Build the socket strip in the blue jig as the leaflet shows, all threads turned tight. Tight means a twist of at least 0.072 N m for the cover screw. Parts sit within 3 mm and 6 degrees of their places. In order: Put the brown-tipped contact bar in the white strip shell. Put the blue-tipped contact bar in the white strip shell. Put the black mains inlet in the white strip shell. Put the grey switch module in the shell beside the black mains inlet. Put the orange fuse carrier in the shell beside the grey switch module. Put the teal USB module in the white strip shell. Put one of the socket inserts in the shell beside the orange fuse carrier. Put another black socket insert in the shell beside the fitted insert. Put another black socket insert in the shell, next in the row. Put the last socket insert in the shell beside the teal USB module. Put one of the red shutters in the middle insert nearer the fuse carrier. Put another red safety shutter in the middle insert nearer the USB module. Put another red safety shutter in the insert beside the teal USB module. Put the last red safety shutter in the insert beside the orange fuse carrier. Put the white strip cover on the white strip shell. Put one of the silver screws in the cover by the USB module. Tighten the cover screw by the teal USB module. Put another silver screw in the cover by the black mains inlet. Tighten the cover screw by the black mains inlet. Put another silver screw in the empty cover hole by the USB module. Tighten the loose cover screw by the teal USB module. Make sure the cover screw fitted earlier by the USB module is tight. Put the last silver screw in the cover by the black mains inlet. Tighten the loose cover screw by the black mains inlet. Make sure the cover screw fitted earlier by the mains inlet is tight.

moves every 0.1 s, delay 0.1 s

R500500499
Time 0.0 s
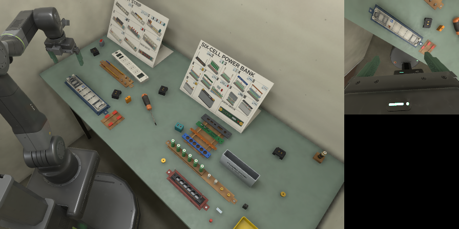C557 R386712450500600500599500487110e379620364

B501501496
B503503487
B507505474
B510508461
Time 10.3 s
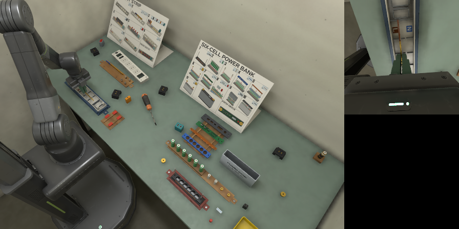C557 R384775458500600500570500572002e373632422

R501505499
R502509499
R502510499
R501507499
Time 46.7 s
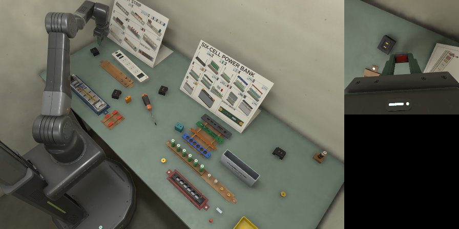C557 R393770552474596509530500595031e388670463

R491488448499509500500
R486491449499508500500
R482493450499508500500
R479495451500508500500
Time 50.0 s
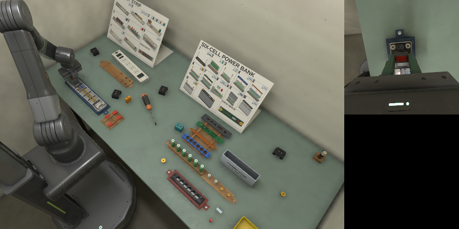C557 R364776480481596519570500572031e369636428

hold
R501501499500500500510
hold
hold
hold
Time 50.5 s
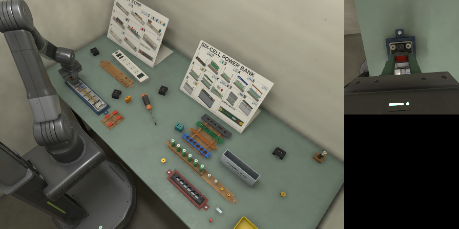C557 R364777480480596519570500572031e369636429

hold
R500499499
R500498499
R500494499
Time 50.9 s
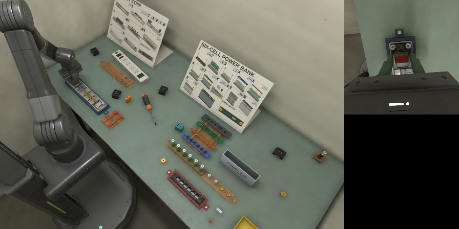C557 R364777480481596519570500572041e369637429

R500488499
R501482499
R503479498500500500505
R514479494499500499500
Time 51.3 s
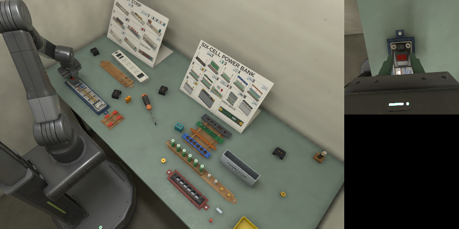C557 R364774480481596519570500572041e370634425

R529481488498501498500
R543486483497501497500
R550491480497501497500
R554494479496501496500
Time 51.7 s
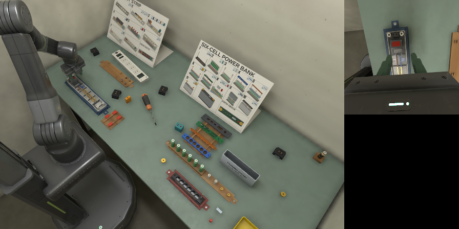C557 R372766477482597517570500571046e376629417

R555496478496500496500
R555498478496500496500
R555500478496501495500
R555501478496501495500
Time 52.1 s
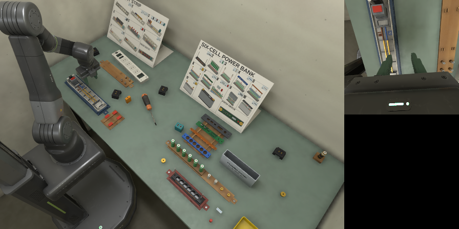C557 R398763467488599512571500571046e385627413

R555502478496501496500
R555503478496501496500
R555504479496500495500
R553506479496500495500
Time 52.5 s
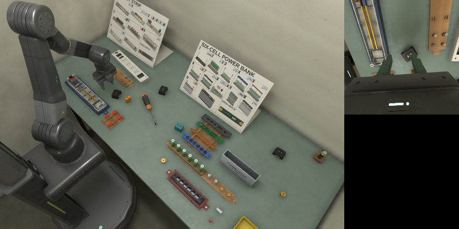C557 R421764458493600506572501570046e395628413

R548509480496501496500
R537512485497501497500
R526513490498500497500
R513512495
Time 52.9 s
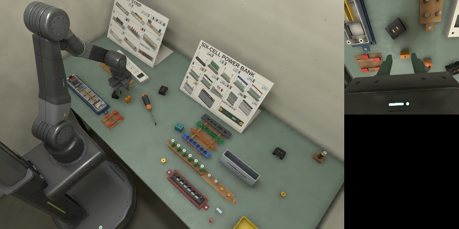C557 R440767450498600501572501569046e405631415

R504510498
R500506499
hold
hold
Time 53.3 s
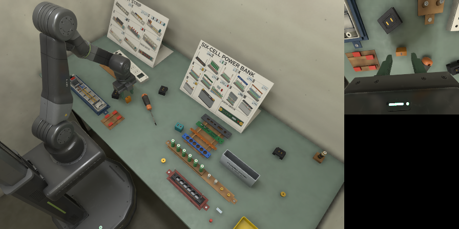C557 R444772449500600500572500569046e408633418

hold
hold
R499499500
hold
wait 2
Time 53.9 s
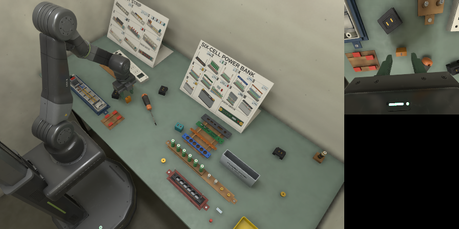C557 R444772449500600500572500569046e408633418

R499507499
R498514499
R499515499
R500511500
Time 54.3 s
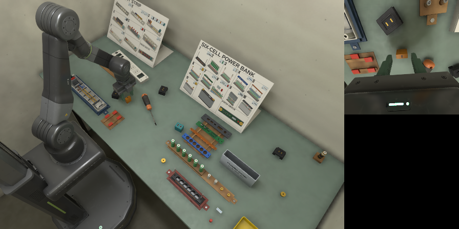C557 R443776449500600500572500569046e409635421

R499509499
R499508499
hold
R500501499
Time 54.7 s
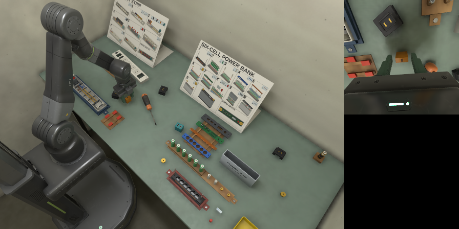C557 R443780449500600500572500569046e411637424

hold
R500500500500500500473
hold
hold
R499499499
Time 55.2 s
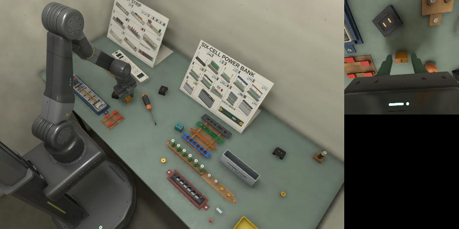C557 R443780449500600500572500569046e412638425

hold
hold
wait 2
R500496499
R499493499
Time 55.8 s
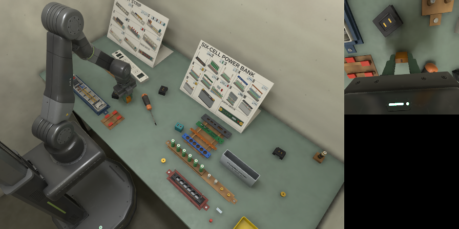C557 R443780449500600500572500569029e411638424

R496488500
R491484502
R480481506500499500500
R469480510
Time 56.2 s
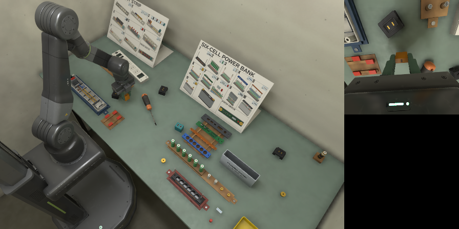C557 R442775450500600500572500569029e408635421

R460481514
R454483515
R451485516
R451487517
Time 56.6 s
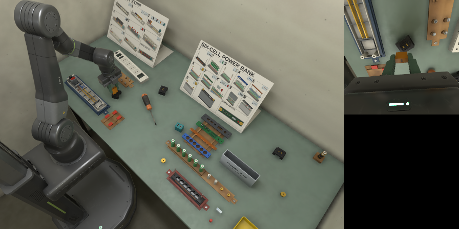C557 R423767456500600500572500570029e397630416

R451490517501499501500
R451491517
R450492517500499501500
R450494518
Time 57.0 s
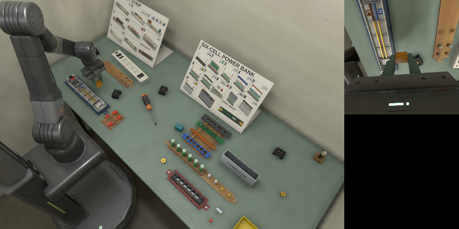C557 R402762464500600500571499571029e385628414

R450496517
R450498517
R452500516500499501500
R456502516
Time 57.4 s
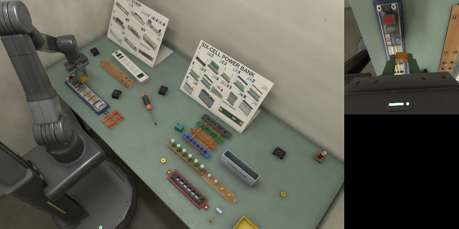C557 R381761471500600500570500571029e376628415

R467506512
R478509508
R490510503
R497509501
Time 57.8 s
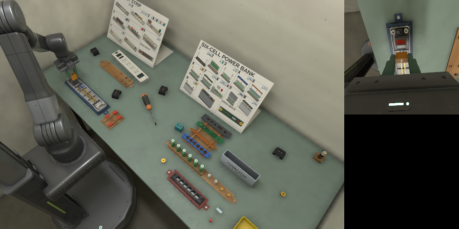C557 R368764476500600500570500572029e369631419

hold
R501502499
hold
hold
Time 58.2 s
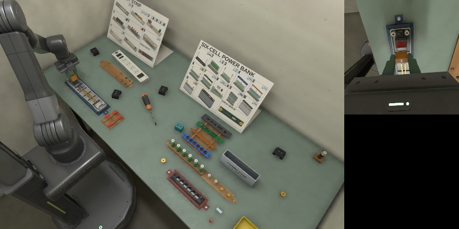C557 R368766476499600500570501571029e368632421

hold
hold
hold
R501499499
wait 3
R501508499
R501517499
R500521500
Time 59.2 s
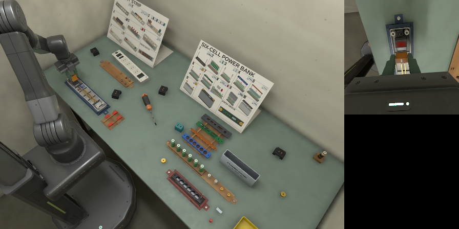C557 R368767476499600500570501571029e367633422

R500519499
R500513499
R501508499
R501506499
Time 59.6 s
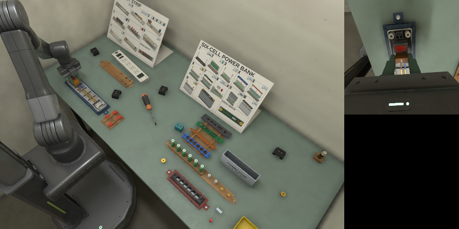C557 R368775476499600500570501571029e366637428

R501506499
hold
hold
R500500499
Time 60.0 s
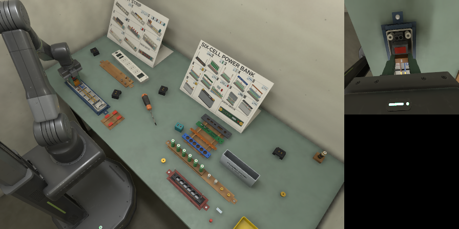C557 R368777476499600500570500571029e365638430

hold
hold
hold
R500500499500500500510
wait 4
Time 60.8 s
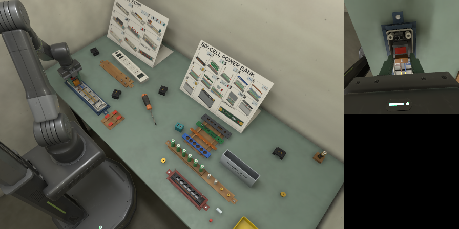C557 R368777476500600500570500571039e365638430

hold
R501497499
R501492499
R501486499
R500481500
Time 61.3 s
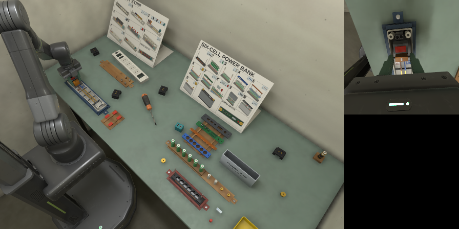C557 R368775476500600500570500571039e365637429

R506478497500502500515
R516477492500505500500
R529479485500509500500
R540482480500512500500
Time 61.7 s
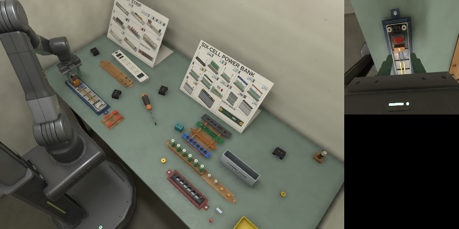C557 R371767475500600500572500569044e369633422

R546486477500513500500
R549490476500513500500
R549493475500513499500
R550494475500513499500
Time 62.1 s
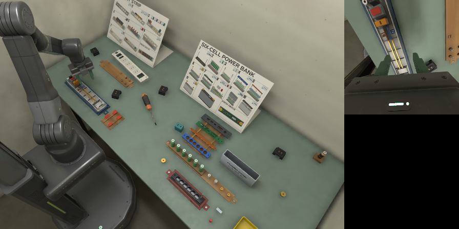C557 R392761464499600500585501553054e379627413

R550494475500513499500
R550496475500513499500
R550497475500513499500
R551498475500513499500
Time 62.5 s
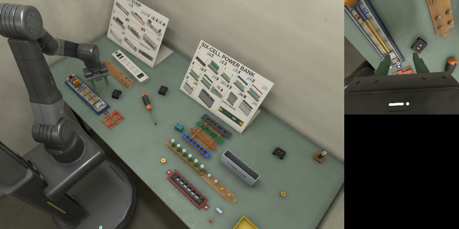C557 R413759454499600501594500535054e387625406

R551498476500513500500
R550498476499513500500
R550499475499513499500
R550500475500513499500
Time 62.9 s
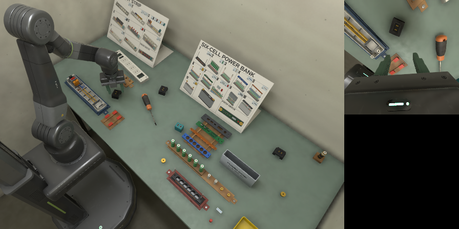C557 R434758443499600500599501517054e397625403

R551500476500513499500
R551501476499513499500
R551502476499513499500
R550502475499513499500
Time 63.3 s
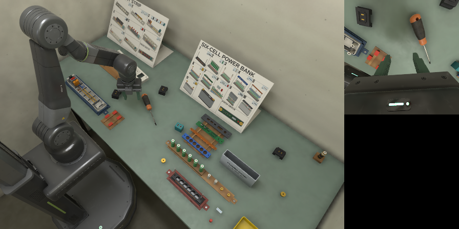C557 R456758433499600501600501497054e407626402

R550503475500513499500
R550504476500513499500
R550504476499513499500
R550505476499513499500
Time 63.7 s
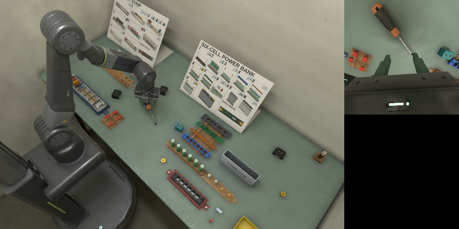C557 R477760422499600501598501478054e419630401

R550507476500513500500
R549508475500513500500
R548510476499512499500
R544512478499512499500
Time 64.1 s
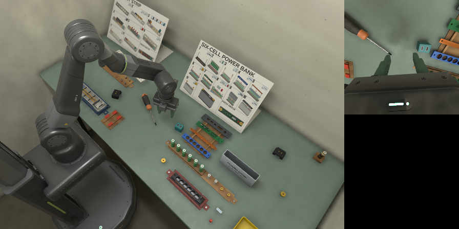C557 R498763412499600500592501460054e434636399

R536515482500511499500
R524517488500508499500
R512515493500505499500
R504511498
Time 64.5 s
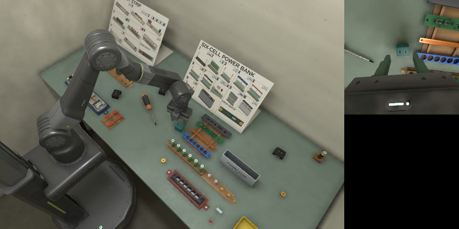C557 R511769406500600500586501448054e447644397

R500507500
hold
hold
hold
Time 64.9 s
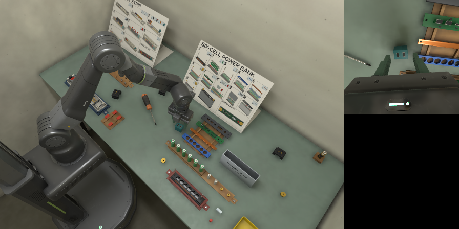C557 R513772405500600500585500447054e449646398

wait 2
R497499500
hold
R498499501
hold
R499499500
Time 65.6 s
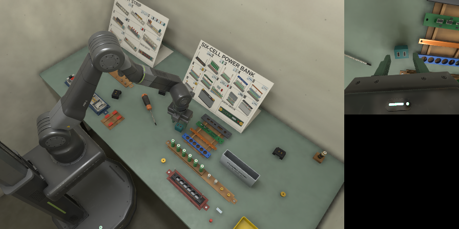C557 R512772405500600500585500447054e449646398

R499500500
R499507500
R498513500500501500500
R498514500
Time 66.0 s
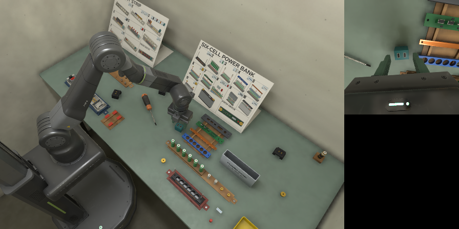C557 R512774405500600500585500447054e450647398

R499510500
R499509500
R499507500
R499504500
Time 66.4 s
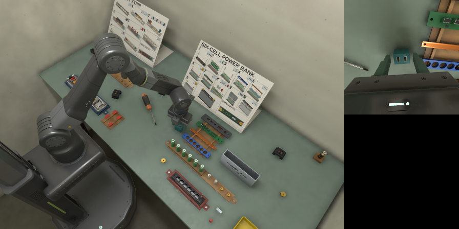C557 R512779405500600500584500446054e452650399

R499501500
hold
R499499500500500500473
hold
hold
